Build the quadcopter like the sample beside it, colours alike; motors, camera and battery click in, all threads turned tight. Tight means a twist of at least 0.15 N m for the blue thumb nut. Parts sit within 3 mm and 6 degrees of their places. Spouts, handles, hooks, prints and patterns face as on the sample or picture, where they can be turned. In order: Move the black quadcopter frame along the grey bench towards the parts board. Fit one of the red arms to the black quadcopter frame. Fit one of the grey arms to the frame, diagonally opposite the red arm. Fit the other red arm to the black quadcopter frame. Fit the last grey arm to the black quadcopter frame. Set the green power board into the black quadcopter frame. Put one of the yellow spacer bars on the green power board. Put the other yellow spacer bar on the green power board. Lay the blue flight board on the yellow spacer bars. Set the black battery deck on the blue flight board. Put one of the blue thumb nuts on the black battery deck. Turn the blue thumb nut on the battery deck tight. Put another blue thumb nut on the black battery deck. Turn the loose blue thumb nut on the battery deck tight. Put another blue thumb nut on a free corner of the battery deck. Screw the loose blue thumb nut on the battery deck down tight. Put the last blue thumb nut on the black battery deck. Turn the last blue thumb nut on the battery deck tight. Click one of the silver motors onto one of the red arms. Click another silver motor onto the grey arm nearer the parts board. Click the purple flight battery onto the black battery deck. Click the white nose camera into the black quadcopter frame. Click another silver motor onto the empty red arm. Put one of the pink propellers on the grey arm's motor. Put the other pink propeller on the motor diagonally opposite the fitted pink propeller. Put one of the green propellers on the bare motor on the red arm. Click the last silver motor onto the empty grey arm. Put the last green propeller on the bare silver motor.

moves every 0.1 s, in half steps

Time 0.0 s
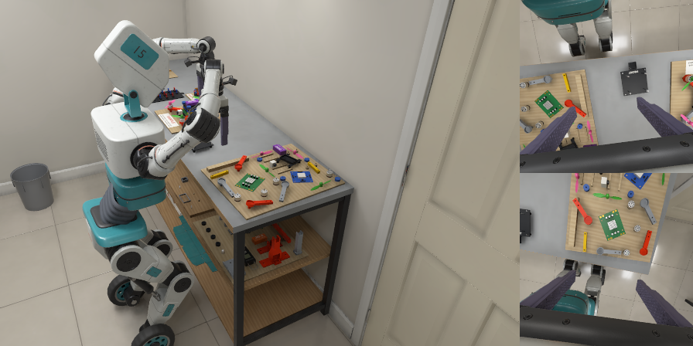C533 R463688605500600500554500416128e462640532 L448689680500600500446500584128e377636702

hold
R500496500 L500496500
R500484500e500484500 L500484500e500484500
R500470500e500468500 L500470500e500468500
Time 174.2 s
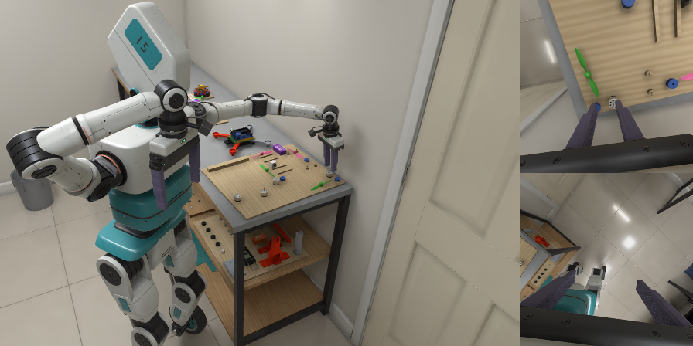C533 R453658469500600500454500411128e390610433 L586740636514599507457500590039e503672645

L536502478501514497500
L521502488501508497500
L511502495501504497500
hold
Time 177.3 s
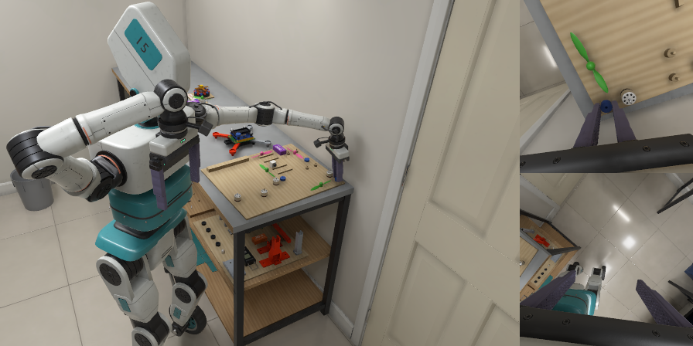C533 R453658469500600500454500411128e390610433 L594751633516599505468500595024e508677637

L498474501
L496454505500498500500
L490438510500494500500
L464444532500484500500
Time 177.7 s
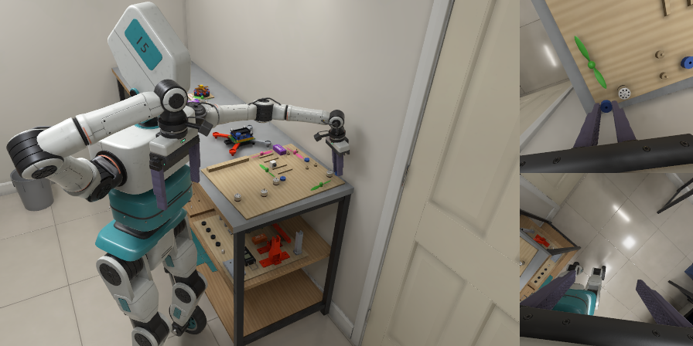C533 R453658469500600500454500411128e390610433 L593742634516598506466500594024e507674640

L438462555498474501500
L422480571498468501500
L419490573498464501500
L418494571498464501500
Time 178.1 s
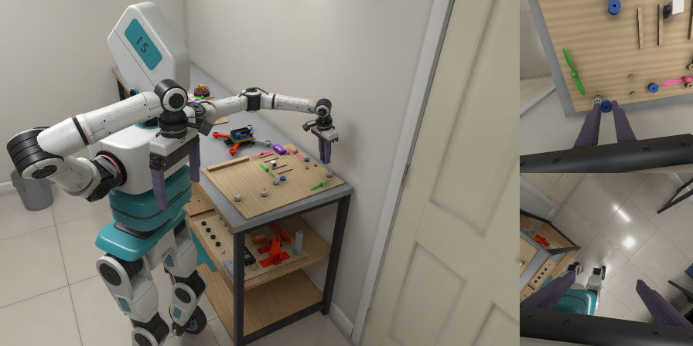C533 R453658469500600500454500411128e390610433 L580736646515598509449500586024e493669656

L418494571499464503500
L418494571499464503500
L418494571498464501500
L418494571500464500500
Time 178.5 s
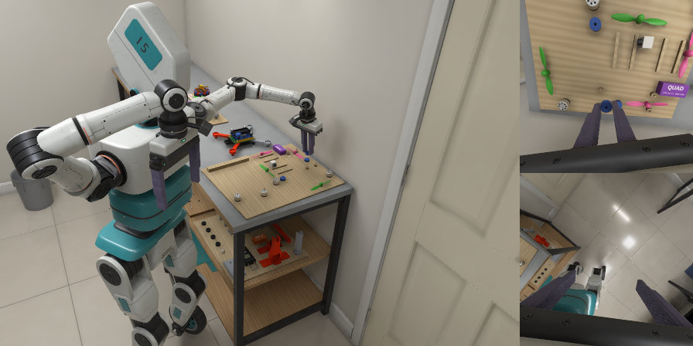C533 R453658469500600500454500411128e390610433 L562735662512599512427500569024e477661666

L417494574501466502500
L419494573499466503500e434472521
L418494571498464501500
L418494571500464500500
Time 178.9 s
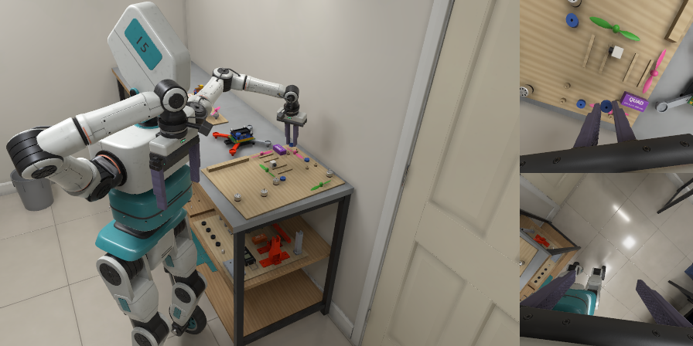C533 R453658469500600500454500411128e390610433 L542733680508599515410501544024e462654671

L418494571501464502500
L420494570498464501500
L418494571500466500500e442484504
L416492572501466502500
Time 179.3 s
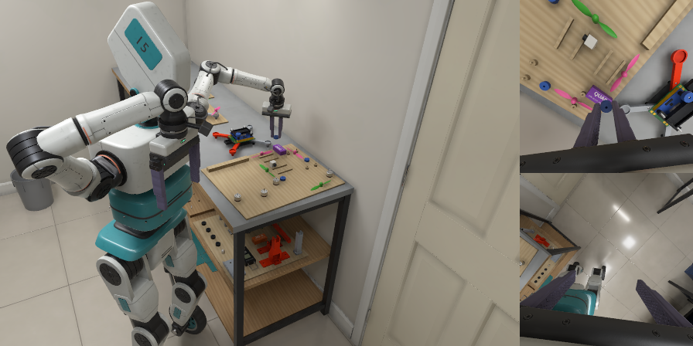C533 R453658469500600500454500411128e390610433 L524732695504599516402501518024e449648672

L418492571501464502500
L420494570500464500500
L423494568500466500500
L432494559500470500500e467500498
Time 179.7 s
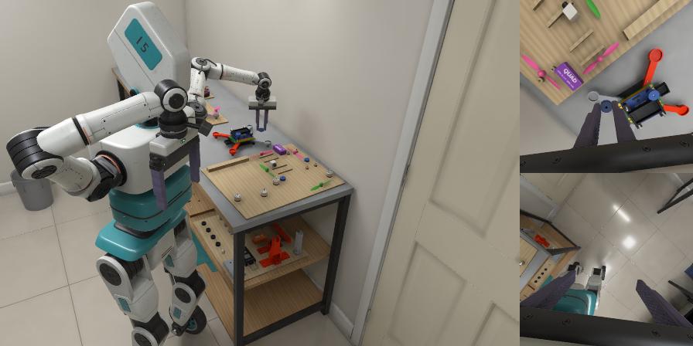C533 R453658469500600500454500411128e390610433 L508731709500599517400500495024e439645672

L442496550501476502500
L457496537501482502500
L471498525501486502500
L483498514500492500500
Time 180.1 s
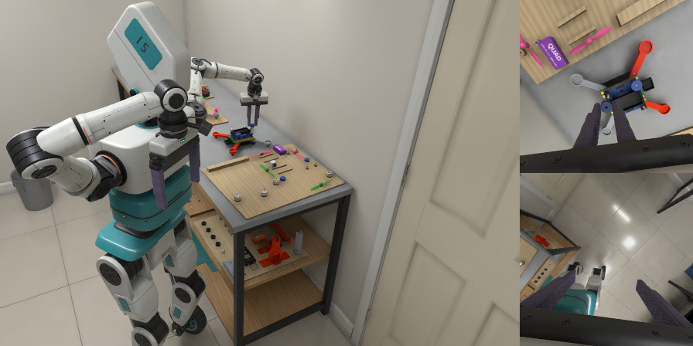C533 R453658469500600500454500411128e390610433 L496730719496599516403500476024e435645672

L491500508500496500500
L496500505
hold
hold
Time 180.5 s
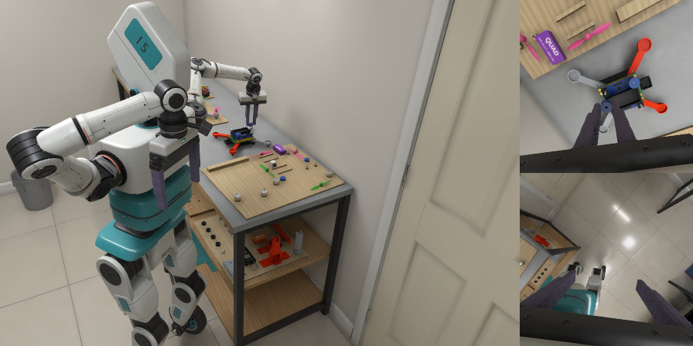C533 R453658469500600500454500411128e390610433 L495730720496599516403500475024e435645671

hold
L503504491
L505508482
L503512483
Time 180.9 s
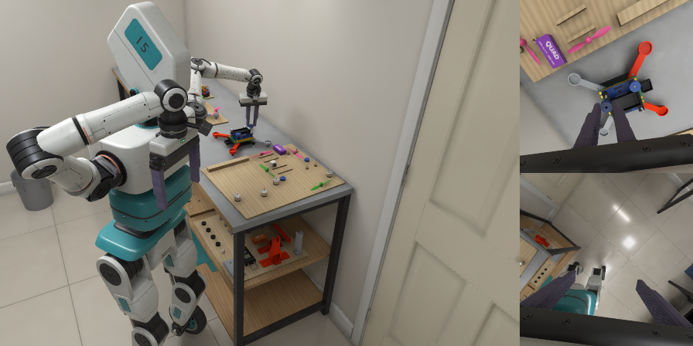C533 R453658469500600500454500411128e390610433 L495731718496599517403500475024e435645671

L503514486
L502516492
L501514497
L500514500
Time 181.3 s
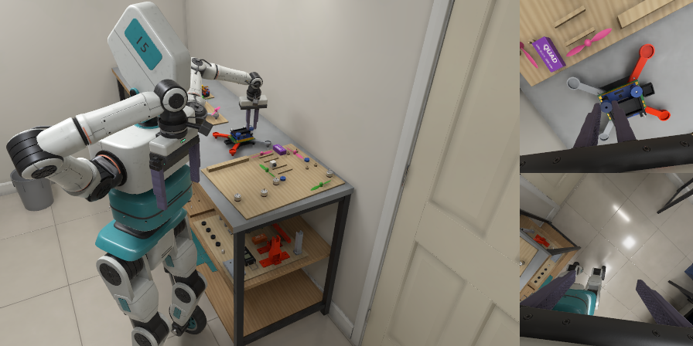C533 R453658469500600500454500411128e390610433 L495734717496599516403500475024e435645671

L501514502
L500514500
L500514500
L500512500
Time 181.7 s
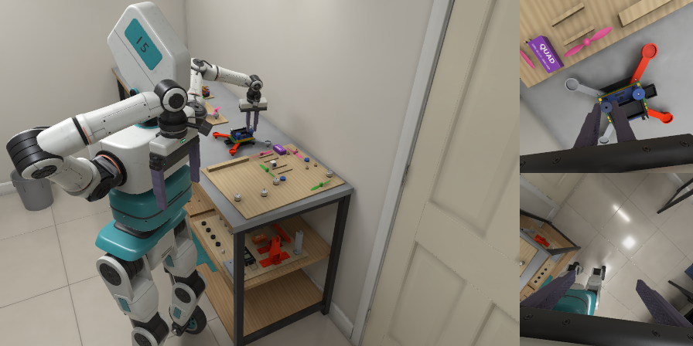C533 R453658469500600500454500411128e390610433 L495737717496599516403500475024e436646672

L500508500
L500508500
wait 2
L500504500
L500500500
hold
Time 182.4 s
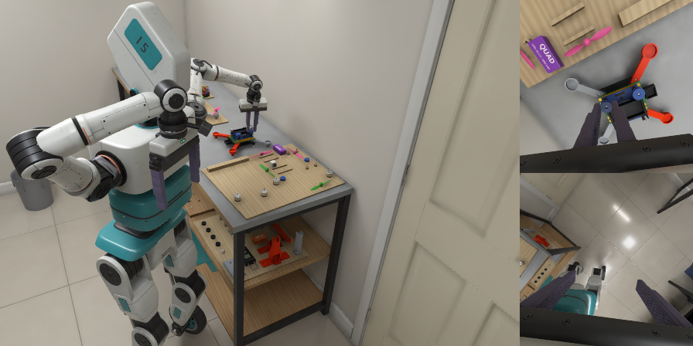C533 R453658469500600500454500411128e390610433 L495737717496599516403500475024e436646672

hold
L500500500500500500510
hold
hold
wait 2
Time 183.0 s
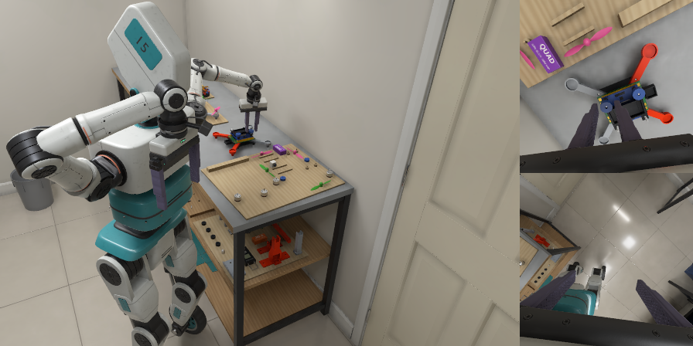C533 R453658469500600500454500411128e390610433 L495737717496599516403500475034e436646672

hold
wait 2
L500502500488500496500
L500502500478500493500
L500502500478500493500
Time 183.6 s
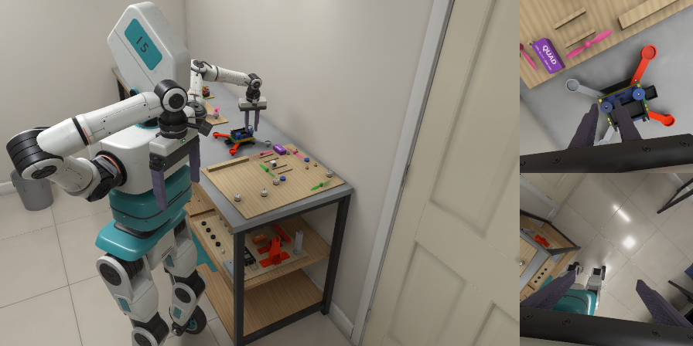C533 R453658469500600500454500411128e390610433 L495737717497599511403500475034e436649672

L500502500482502495500
hold
L500500500497500499500
hold
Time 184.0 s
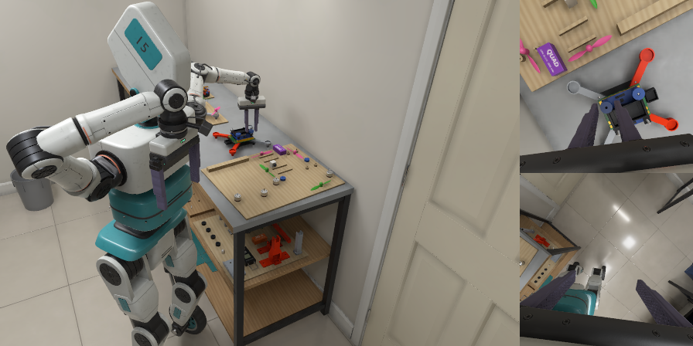C533 R453658469500600500454500411128e390610433 L495737717500600500403500475034e437651673

hold
L502500499500500500466
hold
L500500500
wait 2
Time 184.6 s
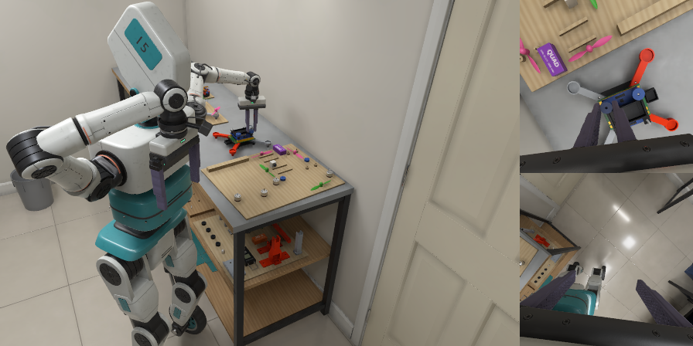C533 R453658469500600500454500411128e390610433 L496737716500600500403500475024e437651673

hold
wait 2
L500504500500516500500
L500508500500536500500e496512501
L500508500501562502500e497516502
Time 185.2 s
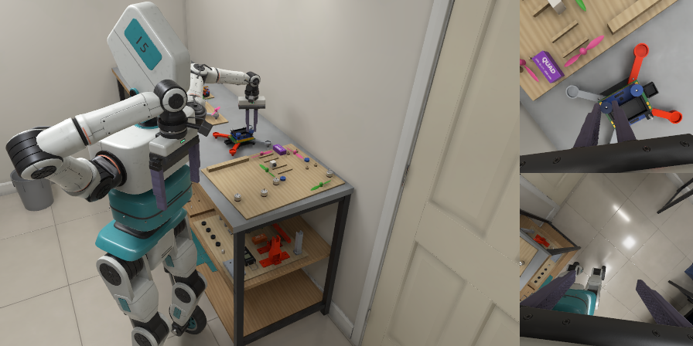C533 R453658469500600500454500411128e390610433 L496737716500600500400500493024e437652673

L500508500501582502500
L500508500500592500500
L500508500500590500500
L500504500500572500500
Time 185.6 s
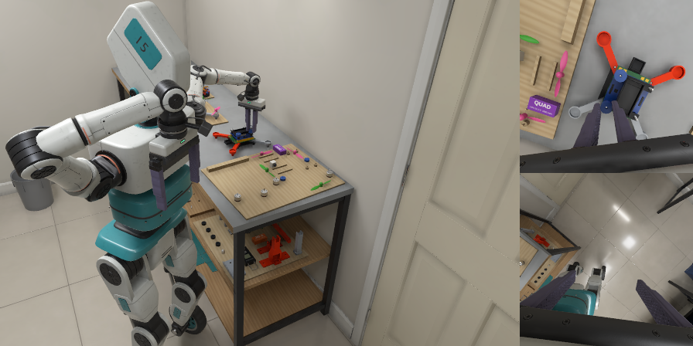C533 R453658469500600500454500411128e390610433 L496737716500600500416500554024e436654673

L500502500500550500500
L500500500500526500500
hold
hold
L500500500500500500510
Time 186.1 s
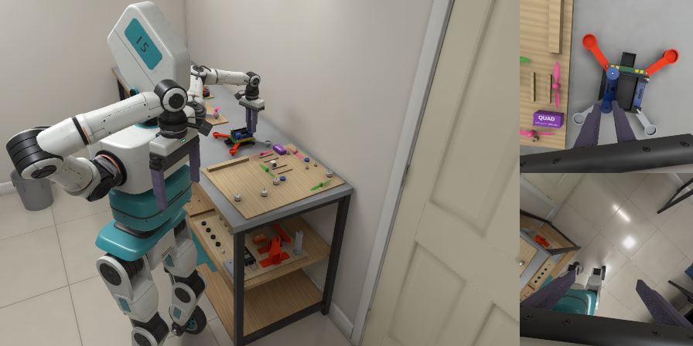C533 R453658469500600500454500411128e390610433 L496737716500600500426500567024e436654673

L500500500500500500508
hold
hold
hold
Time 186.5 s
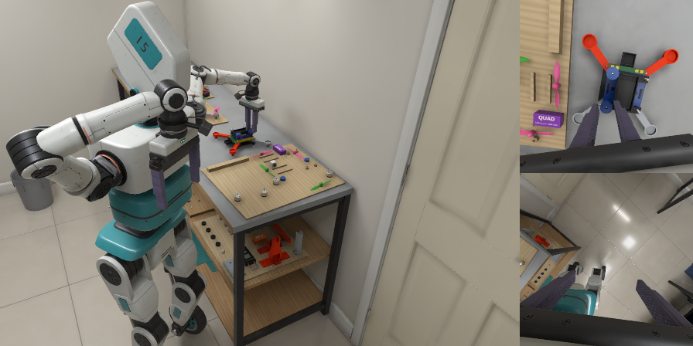C533 R453658469500600500454500411128e390610433 L496737716500600500426500567032e436654673

hold
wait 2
L500500500500456500500e500500500
L500498500500410500500
L500498500500392500500
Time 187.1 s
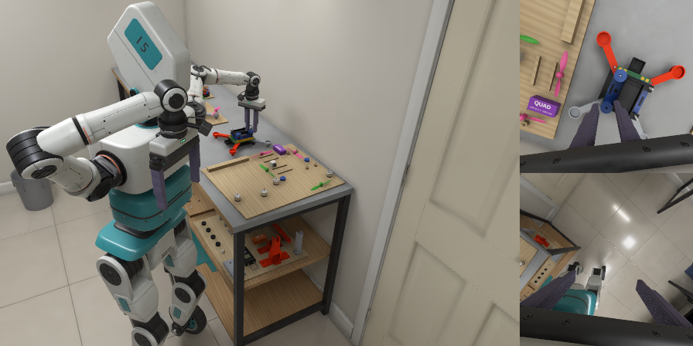C533 R453658469500600500454500411128e390610433 L496737716500600500408500540032e436654673

L500498500500390500500e502492499
L500500500500390500500
L502500499500390500500
L500500500500390500500
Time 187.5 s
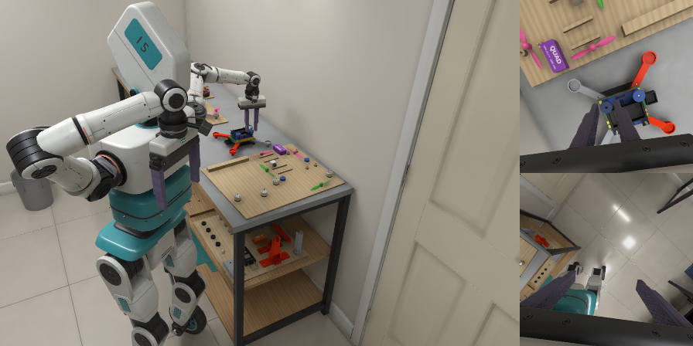C533 R453658469500600500454500411128e390610433 L496737716500600500405500469032e437651673

L500500500500392500500e504492499
L500500500500392500500
L500500500499390498500
L500500500499390498500
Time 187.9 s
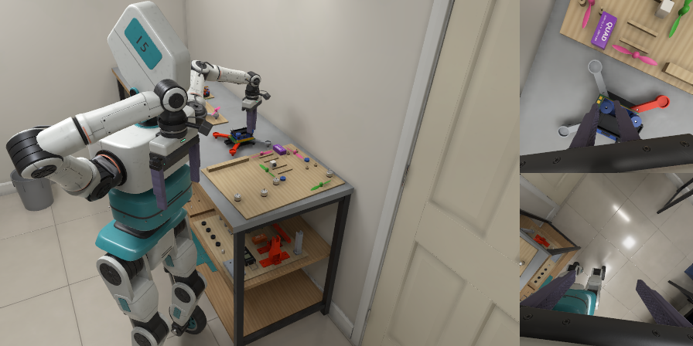C533 R453658469500600500454500411128e390609433 L496737716500600500467500405032e438648672

L500500500500392500500
L500500500500392500500e508486497
L500500500500390500500
L500500500500390500500
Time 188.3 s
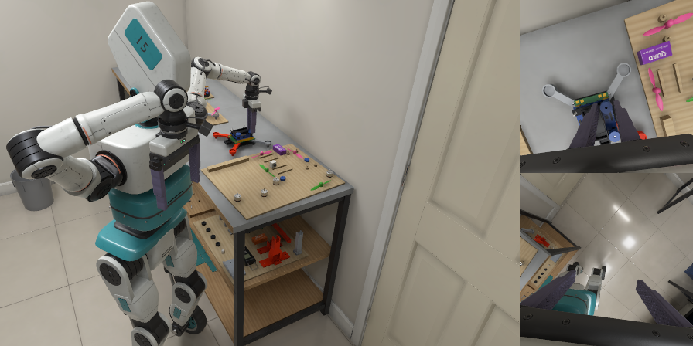C533 R453658469500600500454500411128e390610433 L496737716500600500538500407032e440645672

L500500500500392500500e509486496
L500500500500392500500
L500500500500390500500
L500500500500390500500e512484496
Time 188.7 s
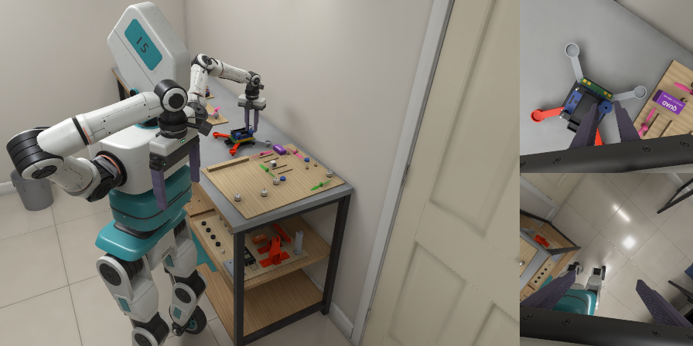C533 R453658469500600500454500411128e390610433 L496737716500600500597500474032e443641671

L500500500500392500500
L500500500500392500500
L500500500500390500500
L500500500500390500500e517484493
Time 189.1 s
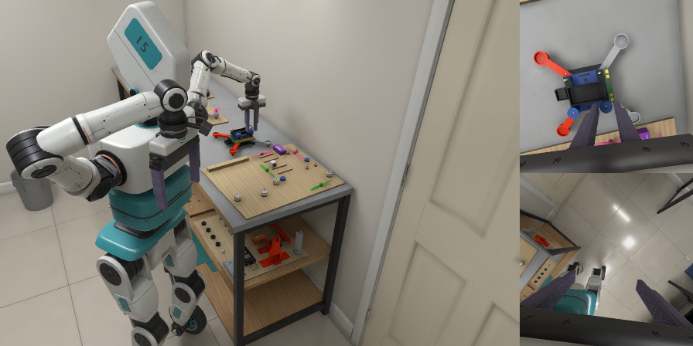C533 R453658469500600500454500411128e390609433 L496737716500600500584500554032e447637669

L500500500500392500500
L500500500500392500500
L502500499500390500500
L502502499500390500500e522488492
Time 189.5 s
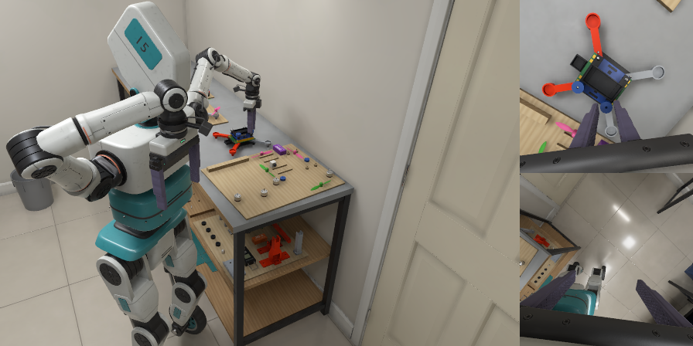C533 R453658469500600500454500411128e390610433 L496737717500600500528500596032e452633667

L500502500500400500500
L498502501500438500500
L498500501500478500500
L500500500
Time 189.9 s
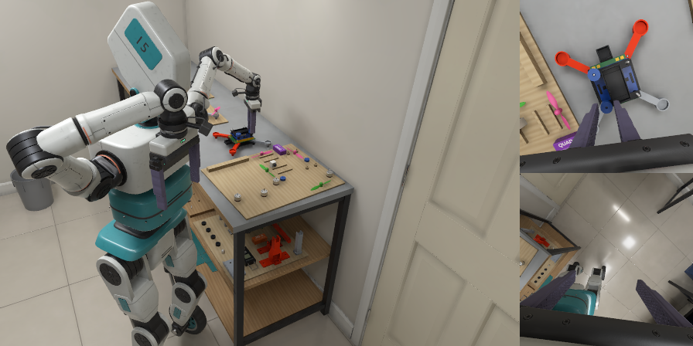C533 R453658469500600500454500411128e390610433 L496737716500600500470500595032e454632666

hold
L500500500500500500468
hold
hold
hold
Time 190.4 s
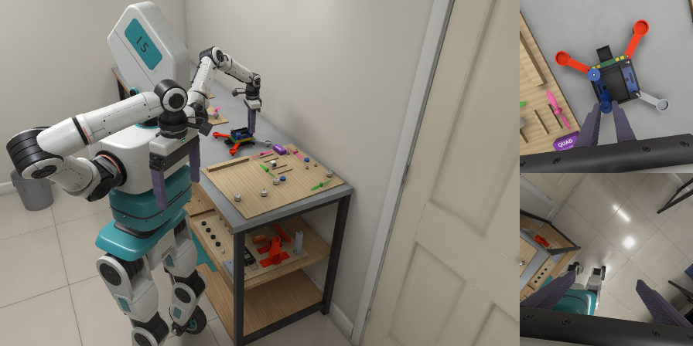C533 R453658469500600500454500411128e390610433 L496737716500600500470500595024e454632666

hold
hold
L500504500500518500500
L500506500500538500500
L500508500500568500500
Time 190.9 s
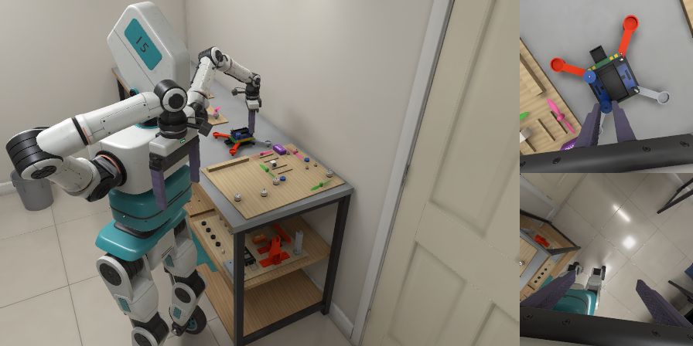C533 R453658469500600500454500411128e390610433 L496737716500600500489500599024e454632667

L500508500500594500500
L500508500500606500500e474520511
L500508500500608500500e472524512
L500508500500610500500
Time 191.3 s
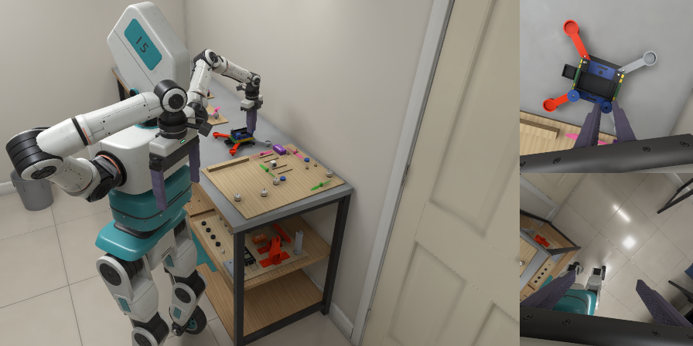C533 R453658469500600500454500411128e390610433 L496737716500600500562500578024e449636669

L500508500500610500500
L500508500500610500500
L500508500500610500500
L500508500500610500500e481524508
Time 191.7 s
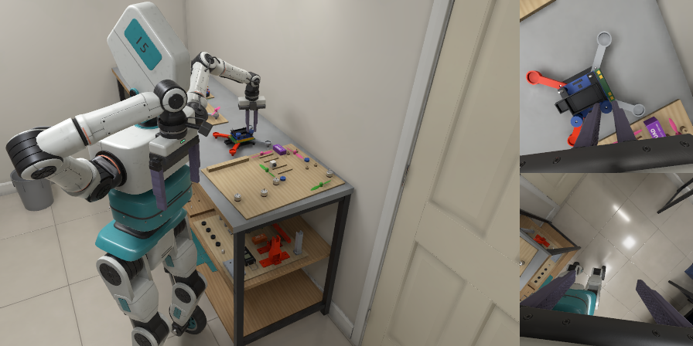C533 R453658469500600500454500411128e390610433 L496737716500600500600500508024e445639670

L500508500500610500500e481524508
L500508500500608500500e486522507
L500508500500608500500e489518505
L500508500500610500500e489520505
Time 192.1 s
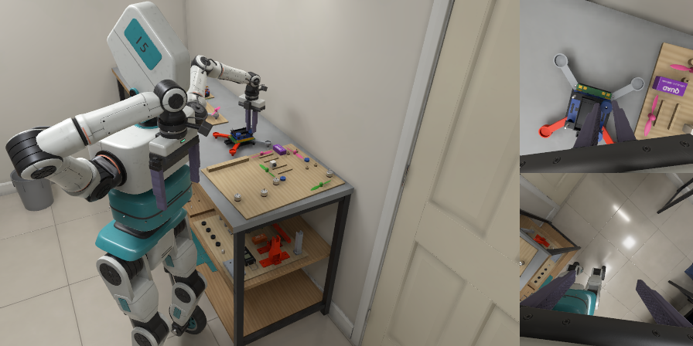C533 R453658469500600500454500411128e390610433 L496737716500600500575500434024e442643671

L500508500500610500500e489520505
L500508500500610500500e489522505
L500508500500610500500
L500508500500610500500
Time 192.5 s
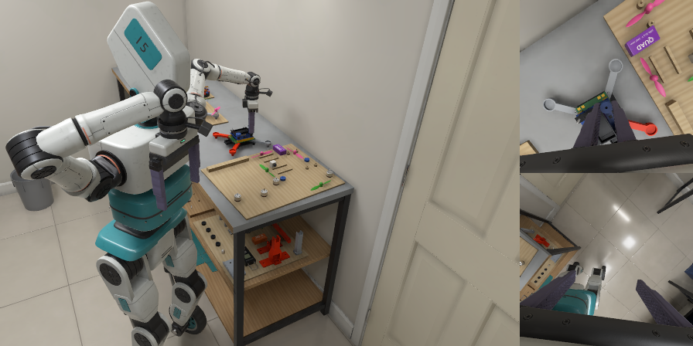C533 R453658469500600500454500411128e390610433 L495737716500600500503500400024e439647672

L500508500500610500500
L500508500500608500500
L500508500502608499500e491518504
L500508500502610499500e488520504
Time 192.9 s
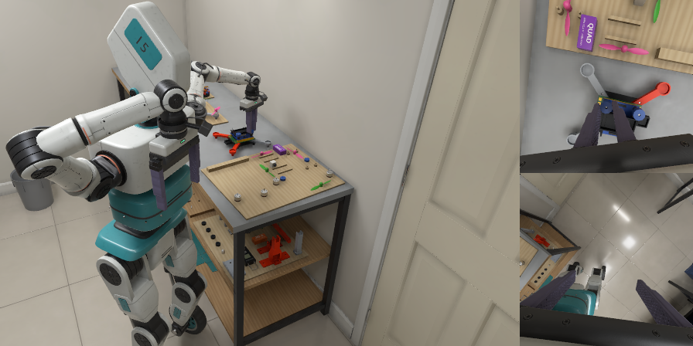C533 R453658469500600500454500411128e390610433 L496738716500600500438500422024e438650673

L500508500500610500500e491518501
L500508500500610500500e497514502
L500508500500610500500e497514502
L500508500500610500500e497514502
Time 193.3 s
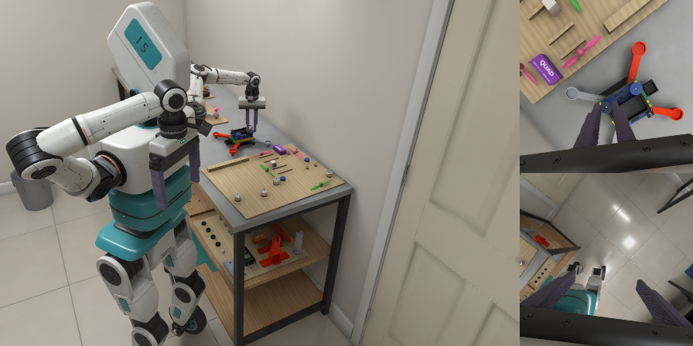C533 R453658469500600500454500411128e390610433 L496738716500600500400500502024e437653673

L500508500500604500500e496510501
L500504500500580500500e496510501
L500500500500552500500
L500500500500528500500
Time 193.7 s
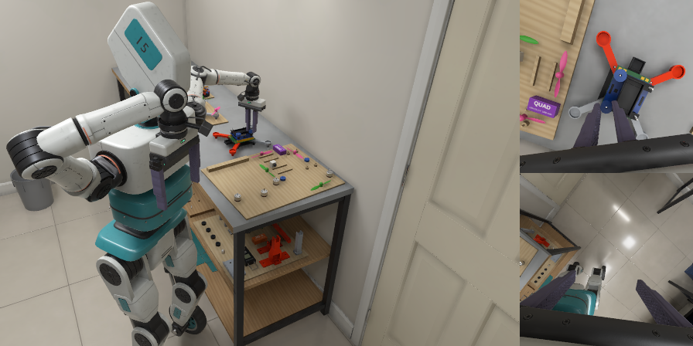C533 R453658469500600500454500411128e390610433 L496738716500600500414500551024e436655673

hold
hold
L500500500500500500510
L500500500500500500508
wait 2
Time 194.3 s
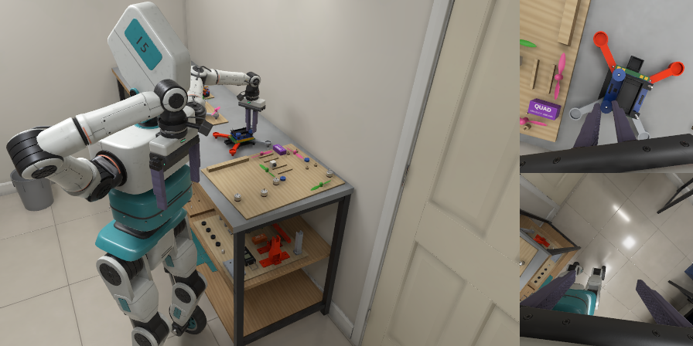C533 R453658469500600500454500411128e390610433 L496738716500600500415500553024e436655673

hold
hold
hold
hold
L500498500500454500500
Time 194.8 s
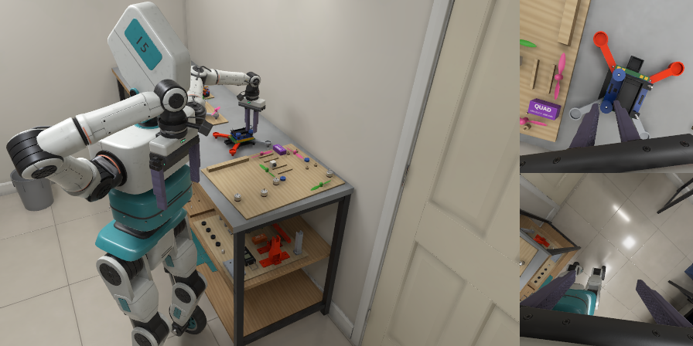C533 R453658469500600500454500411128e390610433 L496738716500600500413500550032e436655673

L500498500500408500500
L500498500500392500500
L502500499500392500500e502494499
L500500500500392500500
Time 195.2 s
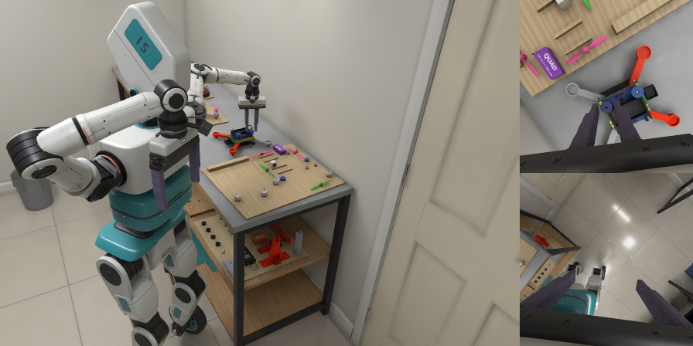C533 R453658469500600500454500411128e390610433 L496737716500600500404500472032e437652673

L500500500500390500500
L500500500500390500500
L502500499500392500500e503490498
L500500500500392500500
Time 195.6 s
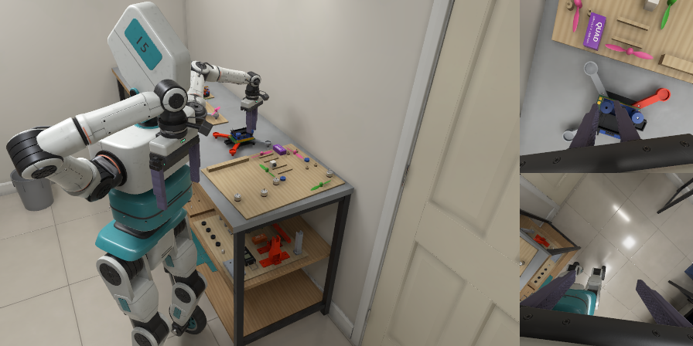C533 R453658469500600500454500411128e390610433 L496737716500600500455500411032e438650673

L500500500500390500500
L500500500500390500500
L500500500502390499500e503486498
L498500501502392499500
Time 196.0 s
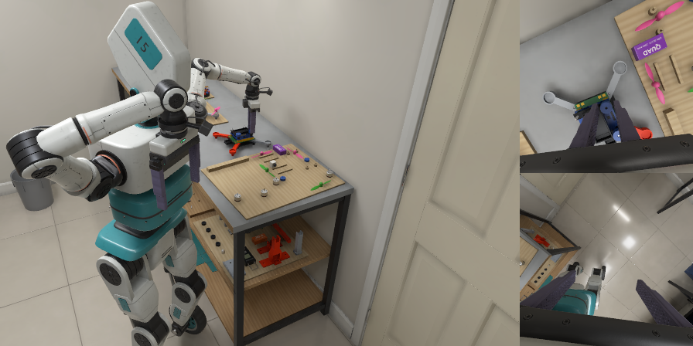C533 R453658469500600500454500411128e390610433 L496737716500600500535500407032e440646672

L498500501500392500500
L500500500500390500500
L502500499500390500500e509486496
L500500500500392500500
